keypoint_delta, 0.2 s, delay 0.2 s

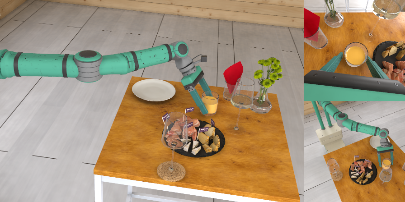R 295 916 1455, 54 80 -25, -41 0 -91, 94. Camera 947, 3 53 85, 100 -6 0

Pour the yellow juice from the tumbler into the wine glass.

R499500500496500488506500512
